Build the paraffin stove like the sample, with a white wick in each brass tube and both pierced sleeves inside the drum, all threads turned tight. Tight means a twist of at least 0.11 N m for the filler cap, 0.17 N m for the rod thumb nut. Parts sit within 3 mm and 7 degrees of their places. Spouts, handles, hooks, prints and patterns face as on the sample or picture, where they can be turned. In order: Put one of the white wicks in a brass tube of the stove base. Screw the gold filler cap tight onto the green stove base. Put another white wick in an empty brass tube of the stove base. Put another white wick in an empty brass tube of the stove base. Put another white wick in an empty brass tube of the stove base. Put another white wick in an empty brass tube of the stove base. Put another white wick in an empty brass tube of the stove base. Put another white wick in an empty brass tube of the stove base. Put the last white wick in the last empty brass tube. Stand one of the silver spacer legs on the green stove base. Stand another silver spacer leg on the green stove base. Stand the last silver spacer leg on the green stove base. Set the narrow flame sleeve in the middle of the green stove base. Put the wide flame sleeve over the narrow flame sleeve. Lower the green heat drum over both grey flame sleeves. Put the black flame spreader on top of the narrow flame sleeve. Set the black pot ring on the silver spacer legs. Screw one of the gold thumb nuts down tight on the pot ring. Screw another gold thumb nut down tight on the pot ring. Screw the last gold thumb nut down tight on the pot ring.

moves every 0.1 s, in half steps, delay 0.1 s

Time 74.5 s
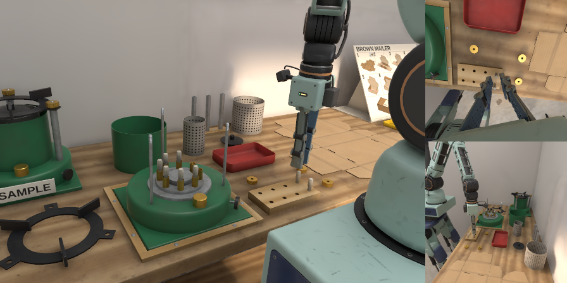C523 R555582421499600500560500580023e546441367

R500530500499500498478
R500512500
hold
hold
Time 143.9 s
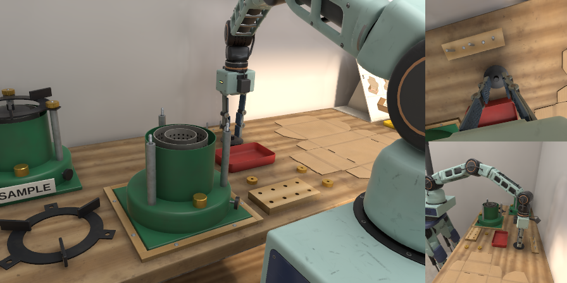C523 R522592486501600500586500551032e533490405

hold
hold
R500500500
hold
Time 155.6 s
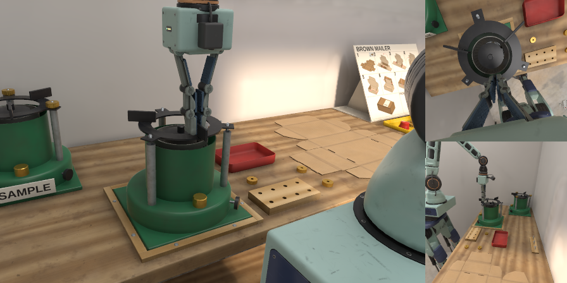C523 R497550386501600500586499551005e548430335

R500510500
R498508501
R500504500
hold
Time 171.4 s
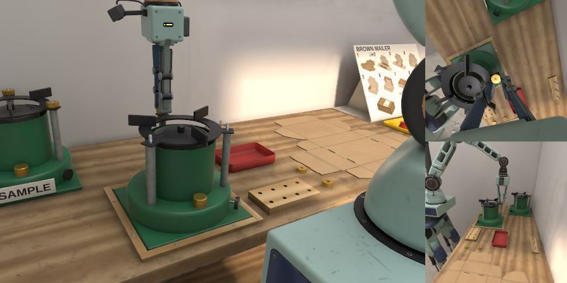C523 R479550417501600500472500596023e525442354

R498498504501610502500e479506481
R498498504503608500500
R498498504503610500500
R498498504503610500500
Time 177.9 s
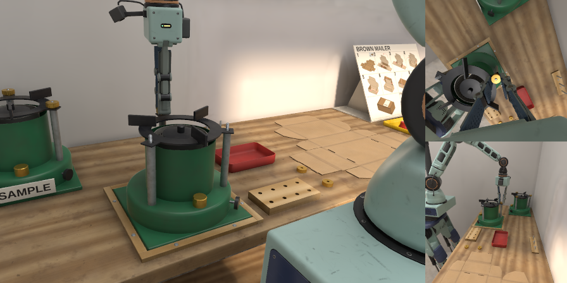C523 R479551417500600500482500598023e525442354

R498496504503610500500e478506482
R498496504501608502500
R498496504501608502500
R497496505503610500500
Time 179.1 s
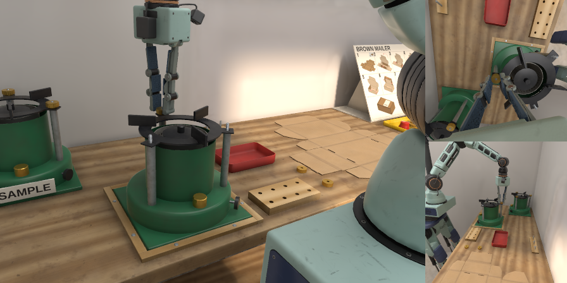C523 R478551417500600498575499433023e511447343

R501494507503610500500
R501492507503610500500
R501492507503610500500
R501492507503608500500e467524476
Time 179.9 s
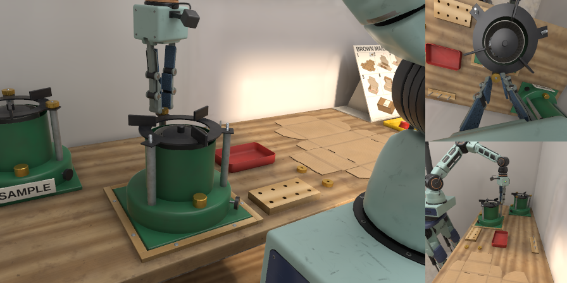C523 R478551418499600500449500414030e500455336

R502502499500428497500
R502502499499404498500
R500502500500396500500
R500500500500396500500e526482515
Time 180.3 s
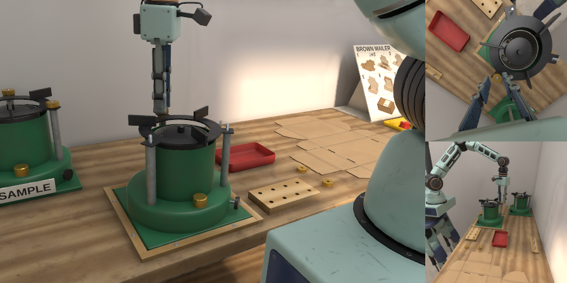C523 R478551418500600500504500400035e504452338

R502500499499396498500
R500502500499394498500
R500502500500394500500
R502500499500396500500
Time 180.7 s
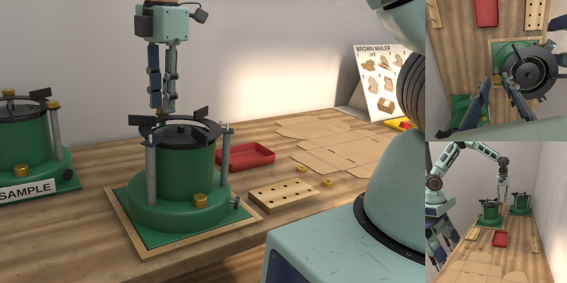C523 R478551418500600499574500433035e510448343

R502500499500394500500
R500500500500394500500e519492513
R500500500500396500500
R500500500499396498500
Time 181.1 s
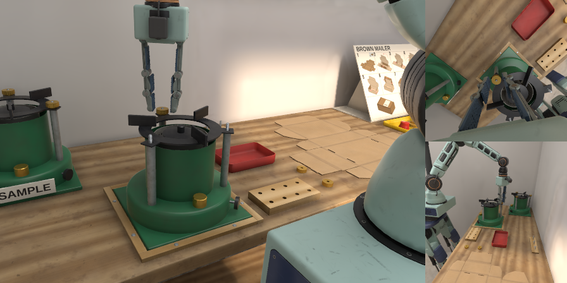C523 R479551418500600500600500506035e515445346

R500500500499394498500
R500500500500394500500
R500502497500396500500
R500500500500396500500
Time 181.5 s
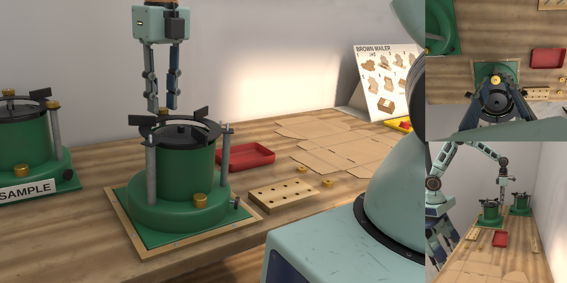C523 R478551418500600500565500576035e520443350

R500500500500394500500e513496513
R500500500500394500500
R499502498500396500500
R500500500499396498500
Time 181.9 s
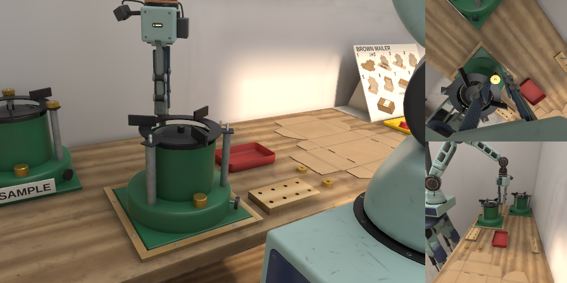C523 R478551418500600500491500600035e524442353

R500500500499394498500
R500500500500398500476
R500500500500418500500
R500500500500440500500
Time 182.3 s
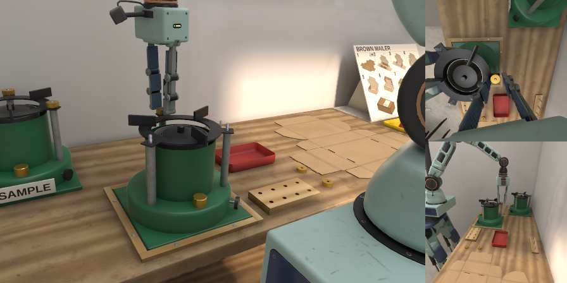C523 R478551418500600501425500566031e528442356

R499500498498468501500
R498500501
hold
hold
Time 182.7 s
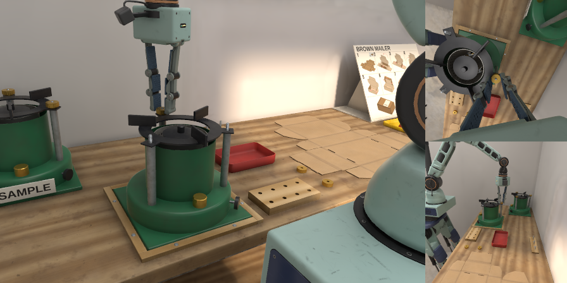C523 R479551418500600500413500549024e529442357

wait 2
R498500501500522500500e490500490
R498500501500548500500
R498500501503576500500
R498500501503598500500
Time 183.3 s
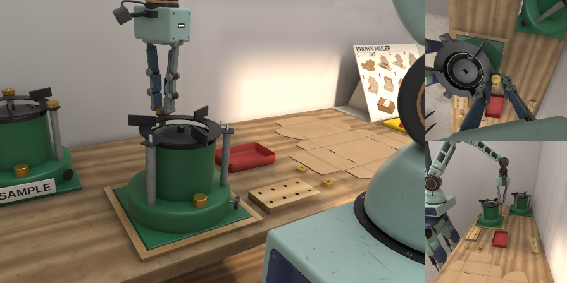C523 R479551418500600500422500563024e528442356

R498500501500608500500
R497500503500608500500
R497500503503608500500
R497500503503608500500
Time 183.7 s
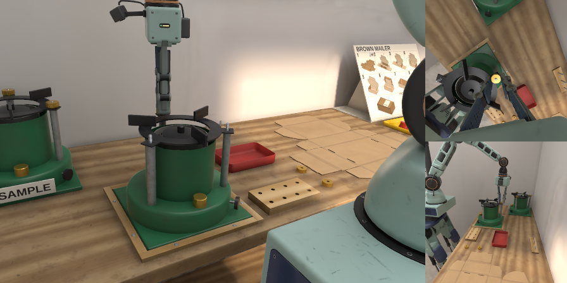C523 R479551417501600499487501599024e524442354

R498498504501608502500
R497498505501606502500e478506482
R497498505501590502500
R499498506503572500500
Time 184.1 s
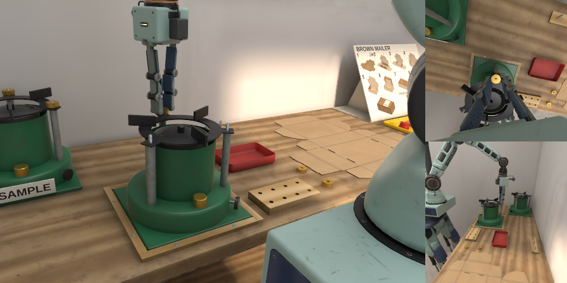C523 R479551417500600499561501579024e520443350

R501498504503564500500
R501498504503562500500
R501498504500562500500
R501498504500564500500
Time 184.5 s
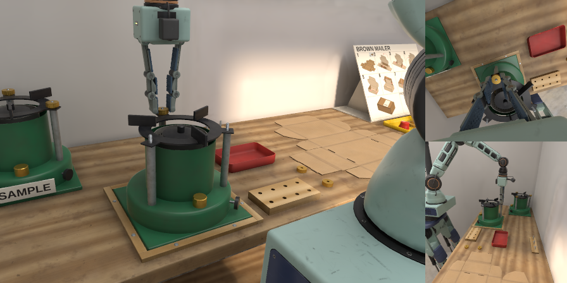C523 R478551417500600499592500540024e518444348

R500498503503564500500
R500496503503560500500
R500500500500492500500
hold
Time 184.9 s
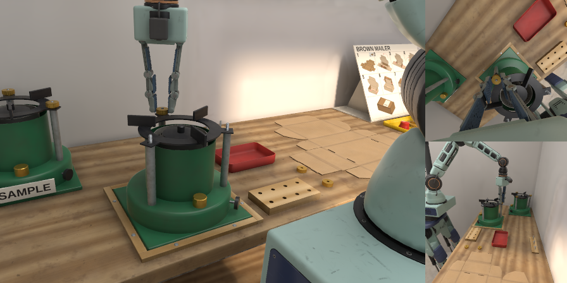C523 R478551418500600500600500496025e516445346

hold
hold
hold
R500500500500518500500
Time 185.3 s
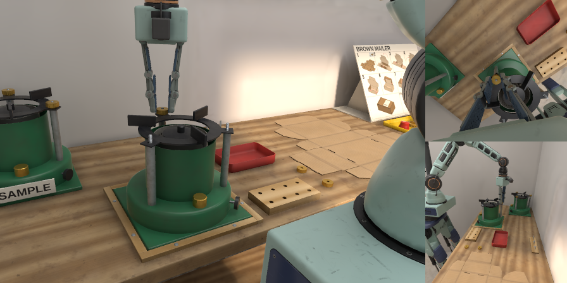C523 R478551418500600499599500511024e516444347

R500500500500530500500
R500500500500524500500
hold
hold
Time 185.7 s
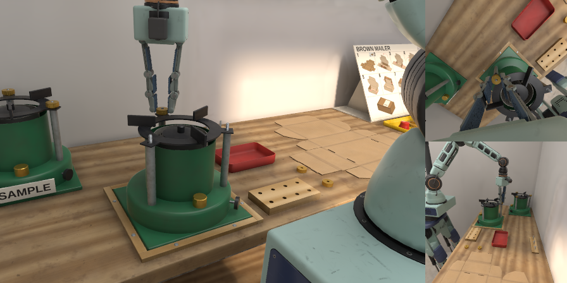C523 R478551418500600499600500496024e516445347

R500500500500502500513
hold
hold
hold
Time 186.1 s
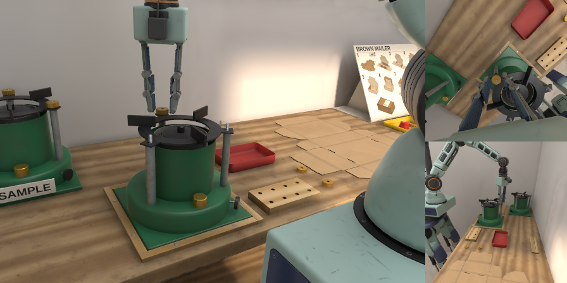C523 R478551418500600499600500496037e516445347

R500498500
R500484500
R505466503500496500500
R528458515500488500500
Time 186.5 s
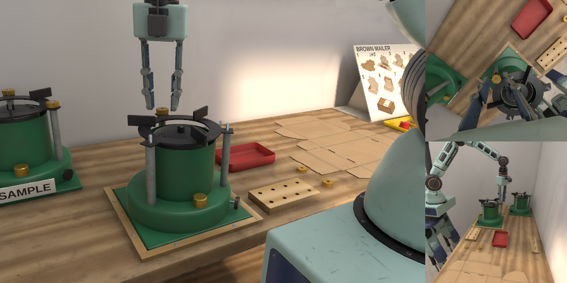C523 R478549418500600499600500496037e516444346

R554462531500478500503
R576480541498468501500
R585506544499464498500
R586530541499464498500e516502528
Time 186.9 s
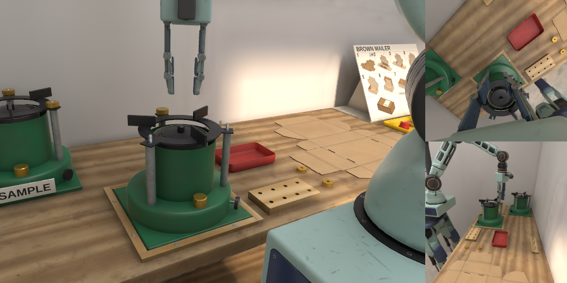C523 R492543425500600499599500515040e523441349

R582546536500464500500
R583554535502466499500
R585554534502466499500
R587554529500464500500
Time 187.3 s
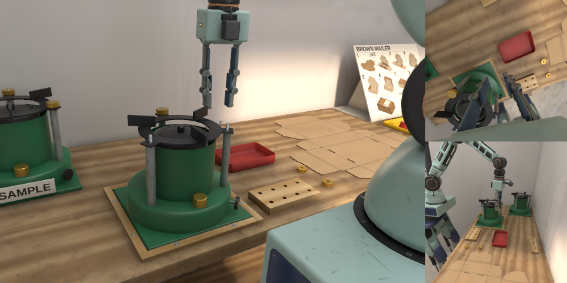C523 R510553433500600499592500540040e527442356

R586554525500464500500
R587552524502466499500
R586552522502466499500
R588554518502464499500
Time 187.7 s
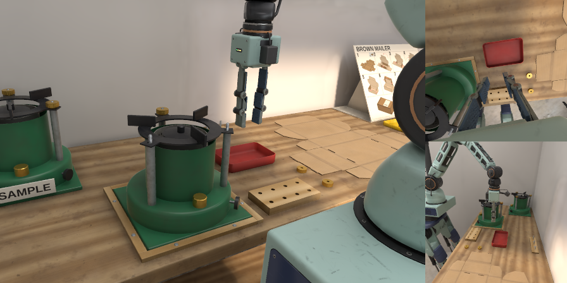C523 R529565439500600499578500563040e532444365

R588552515502466499500e527516542
R591552513500466500500e529518544
R587552511500466500500e537520545
R587552508502466499500
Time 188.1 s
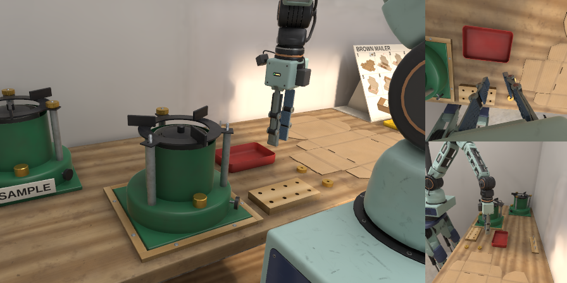C523 R548577442500600499559501581040e538448375

R585550505502468499500
R567538502500474500500
R543524501499484498500
R520510502500492497500
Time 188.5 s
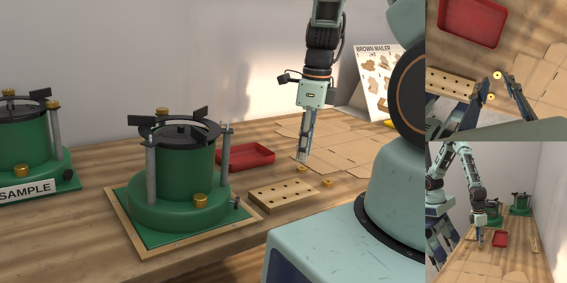C523 R564586443500600499540501592040e548452384

hold
hold
hold
hold
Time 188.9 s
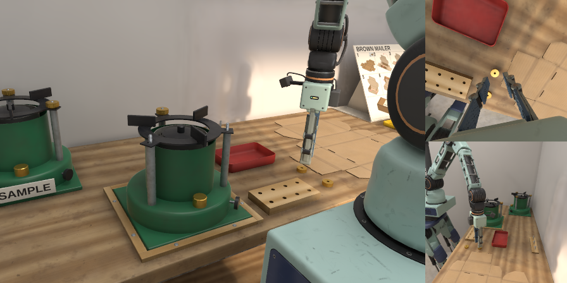C523 R566587443501600500538500592040e549453385

R493516501
R488530502
R491530502
R498520501
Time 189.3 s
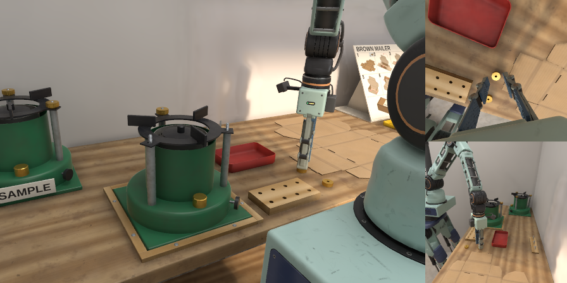C523 R564591443501600499538500592040e549455387

R502516499
R500512500501500502471
R500508500
R500504500500500500500
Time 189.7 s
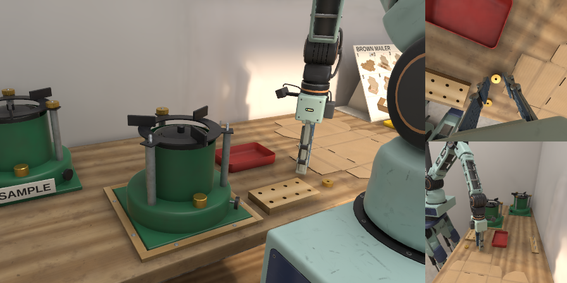C523 R564594444500600500538500592033e549457389

R500502500
hold
hold
R496484495500494500500
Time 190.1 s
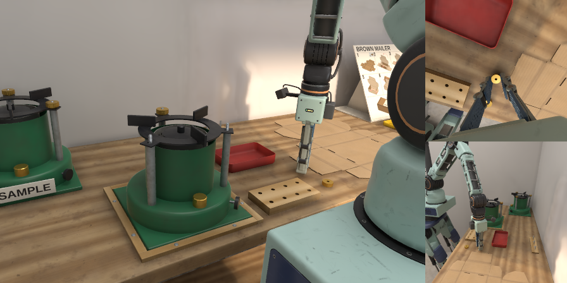C523 R564594443500600500538500592024e549457389

R488466489500484500500
R467446473500460500500
R447436458498436501500
R439432449497424500500
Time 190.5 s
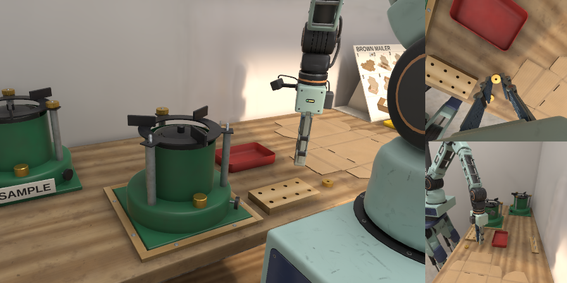C523 R559586439500600501517499598024e549451383

R437434446497422500500e498450426
R434434446498420501500e503454425
R437434446498420501500e510458427
R437432446498420501500
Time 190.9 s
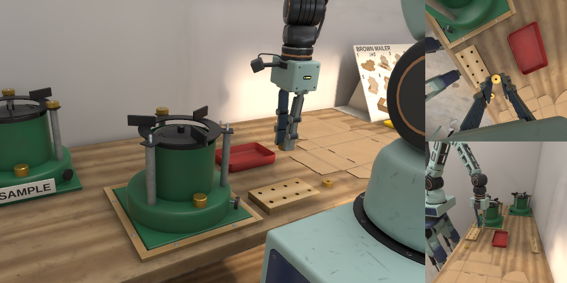C523 R545571428500600501459499591024e550440367

R437432446497420500500
R438434447497420500500
R437434449498420501500
R435432447498420501500
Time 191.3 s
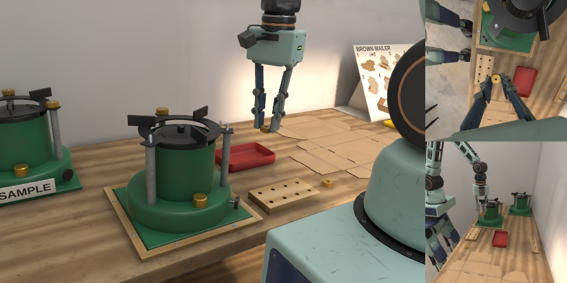C523 R532556416501600501414500550024e553433351

R437438446498422501500
R434460446498418501500
R435484447497418500500
R450502458497436500500
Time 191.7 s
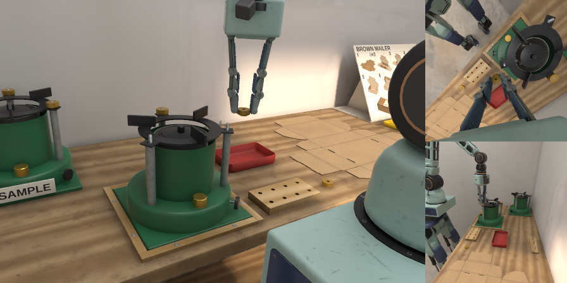C523 R518545404500600501400500491024e556429339

R467508473498458501500
R484508487500480503500
hold
R500500500
